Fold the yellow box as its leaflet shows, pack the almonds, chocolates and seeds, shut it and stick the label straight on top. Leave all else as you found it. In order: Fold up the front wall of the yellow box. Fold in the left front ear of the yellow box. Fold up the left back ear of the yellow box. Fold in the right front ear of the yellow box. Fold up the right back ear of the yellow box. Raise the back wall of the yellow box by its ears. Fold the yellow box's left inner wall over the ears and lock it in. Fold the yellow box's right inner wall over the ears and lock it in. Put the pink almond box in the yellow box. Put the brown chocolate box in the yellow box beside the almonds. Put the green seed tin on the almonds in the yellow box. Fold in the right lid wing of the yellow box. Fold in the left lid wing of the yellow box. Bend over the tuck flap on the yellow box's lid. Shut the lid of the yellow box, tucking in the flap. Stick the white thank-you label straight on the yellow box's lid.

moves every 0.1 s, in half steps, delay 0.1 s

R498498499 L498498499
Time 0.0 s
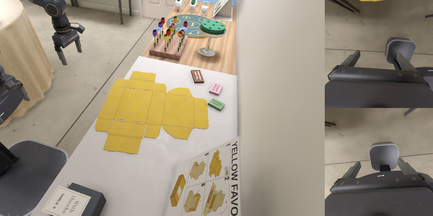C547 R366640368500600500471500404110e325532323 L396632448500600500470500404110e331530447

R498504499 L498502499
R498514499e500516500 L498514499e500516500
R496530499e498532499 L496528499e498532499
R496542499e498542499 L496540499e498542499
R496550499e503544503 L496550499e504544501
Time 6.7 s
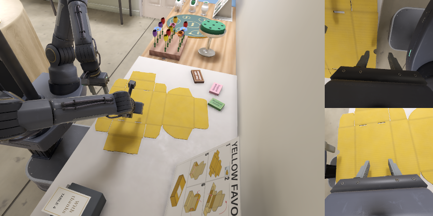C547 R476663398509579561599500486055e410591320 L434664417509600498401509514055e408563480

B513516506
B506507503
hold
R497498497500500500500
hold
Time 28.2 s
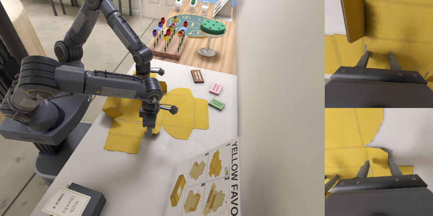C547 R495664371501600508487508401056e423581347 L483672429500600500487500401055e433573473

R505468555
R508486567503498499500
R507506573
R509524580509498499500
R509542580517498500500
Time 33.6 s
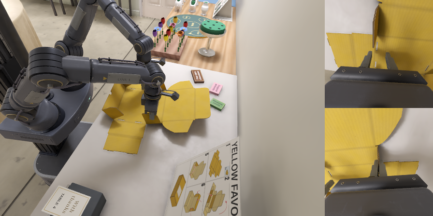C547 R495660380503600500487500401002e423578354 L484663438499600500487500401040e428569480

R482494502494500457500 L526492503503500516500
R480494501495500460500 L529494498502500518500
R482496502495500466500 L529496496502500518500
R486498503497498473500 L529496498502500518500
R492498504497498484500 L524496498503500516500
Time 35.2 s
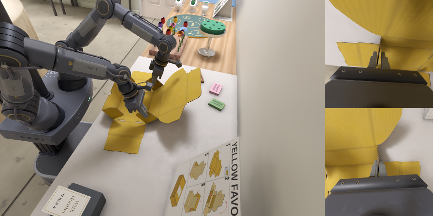C547 R490658381543590494488499401002e405565354 L495660439476597503488500401004e442581473

L497500501
hold
hold
R498498499501500498538
hold
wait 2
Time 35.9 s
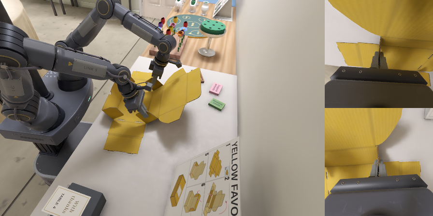C547 R490658382543590495488500401004e404565354 L495660439476597503488500401002e442581473

hold
hold
R498500499
hold
hold
hold
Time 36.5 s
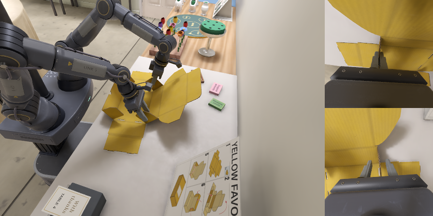C547 R490658381543590495488500401040e404565354 L495660439475597503488500401002e443581473

R493500502 L497500501500500494500
R484502503 L494500500498500487500
R473506505 L489500500497500478500
R460508505499500497500 L487502502496500469500
R454510504 L484504503496500464500
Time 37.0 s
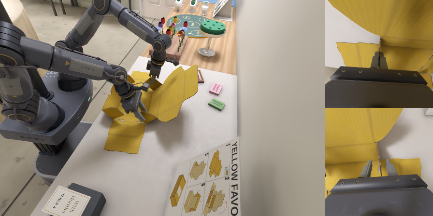C547 R486660382543590495488500401040e403564354 L493660439486599502488500401002e439577475

R451512506 L484504503497500463500
R453514506501500498500 L484506503497500463500
R449514507 L484508503495500462500
R449512507499498497500 L484508503497500463500
R451512506 L484510503497500463500
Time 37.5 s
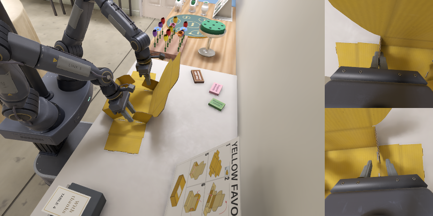C547 R472663384546589494488500401040e394561355 L489661439523597497489500401002e421565481

R451512506 L484510503497500463500
R453512506501500498500 L486510503496500464500
R464516506 L487510500497502467500
R482522504 L490508498499502474500
R501520498 L492506499497500484500
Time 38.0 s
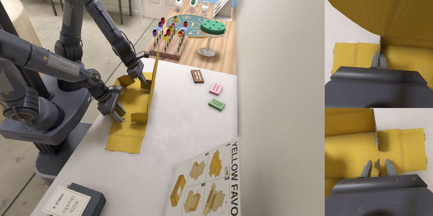C547 R462667385547588494488500401040e390560355 L486664440550586494488500401002e412560479

R520510497 L497502501498500493500
R533502497 L499500502501500498500
R537504497 L500500500
R534508493
R534510495
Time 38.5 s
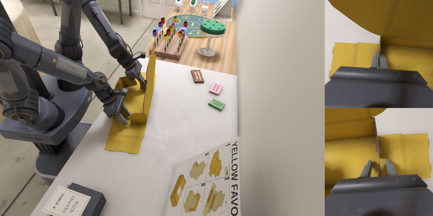C547 R469669384546589495489500401040e396561357 L485664440554584493488500401002e409559476

R527512495
R520512497
R510508497
hold
R503506497
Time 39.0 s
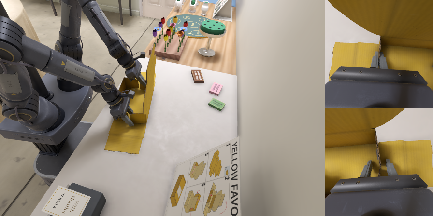C547 R474671384545589495489500401040e401563357 L485664440555584494488500401002e409559476

hold
hold
R503506497499500497460
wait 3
R501506498
hold
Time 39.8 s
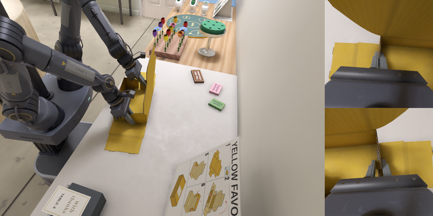C547 R475671384546589495489500401011e402563357 L485664440554584493488500401002e409559476

hold
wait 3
L499500502500500500514
hold
hold
hold
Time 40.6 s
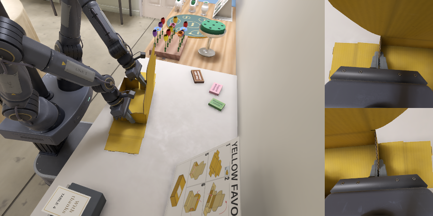C547 R475671383546589495489500401003e402563357 L485664440555584493488500401003e409559476

hold
hold
hold
hold
L491486501
L478466503
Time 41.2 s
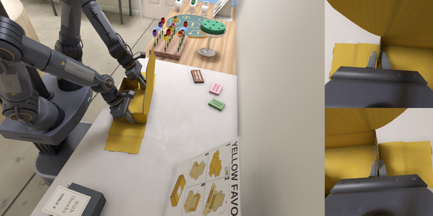C547 R474671383546589495489500401003e401563357 L485664440554584494488500401016e409559476

L464446504
L458438504
L466448524501500509500
L477472556504498523500
L491500582505498534500
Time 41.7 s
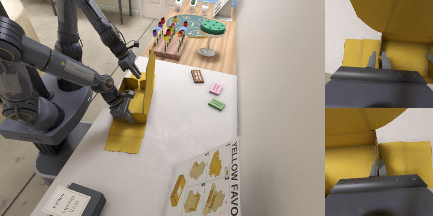C547 R474671383547588495489500401003e401563357 L477651444551586494488500401016e398557488

L502518594503500537500
L508532599503500537500
L512544594505500534500
L513550592505500532500
L513550592504500531500
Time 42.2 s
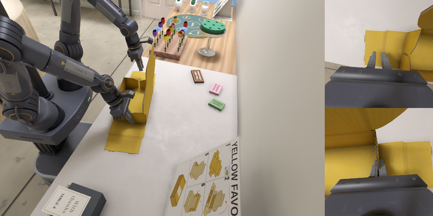C547 R474671383547588495489500401003e401563357 L478659469521598498489500401016e403559494

L513546586503500527500
L511538570503500522500
L505524544503500516500
L501510520
hold
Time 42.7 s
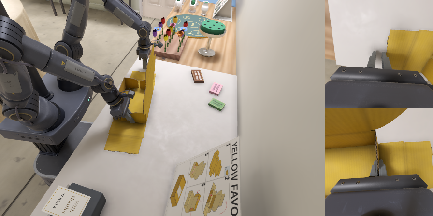C547 R474671383547588495489500401003e401563357 L481669486500600500489499401016e417565494

hold
hold
hold
hold
L499498497
hold
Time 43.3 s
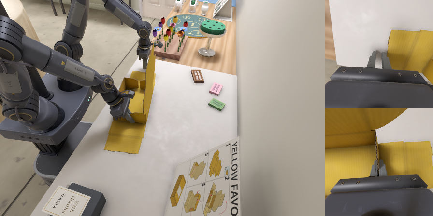C547 R474671383547588495489500401003e401563357 L481669487500600500489500401016e418565494

hold
hold
L497510497
L496520492
L496522488
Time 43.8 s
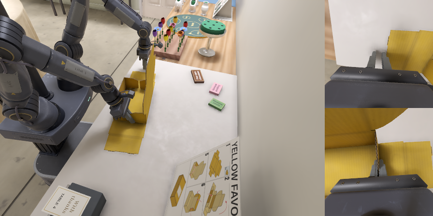C547 R474671383547588495489500401003e401563357 L481670486500600500489500401016e418565494

L497516484
L497508486
L496502488
hold
L497498490
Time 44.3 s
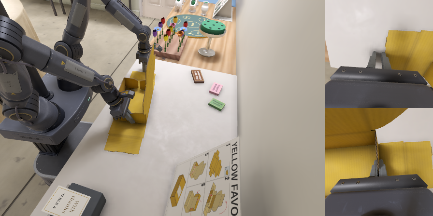C547 R474671383547588495489500401003e401563357 L481673484500600501490501401015e420566492

L497488490
L498476489496502501500
L497466484485502499500
L497460478475500497500
L496460471467500496500
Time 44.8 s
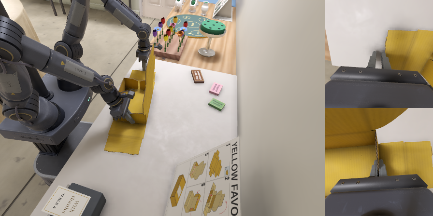C547 R474671383547588495489500401003e401563357 L481669483500600497489497401014e417565494

L495460462463500497500
L493468450463500497500
L493476444467500496500
L493486444479500499500
L493488450
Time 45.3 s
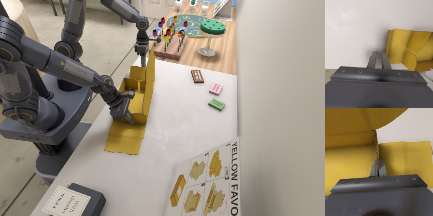C547 R474671383547588495489500401003e401563357 L480660474503595469489470405016e412564500

L493478455
L492464459
L492458459
L494462457
L495470460
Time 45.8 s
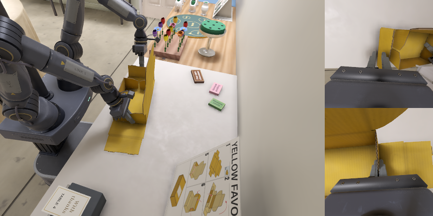C547 R474671383547588495489500401003e401563357 L478654463503594466489466406016e409562498

L495478466
L496488482
hold
L498500499
hold
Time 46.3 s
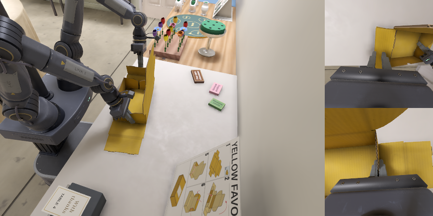C547 R474671383547588495489500401003e401563357 L478649456503594466489466407016e408562497

L499500497500500500540
L499500497501500498540
L498500495499498497540
L498500495499498496536
L498500495499498496500
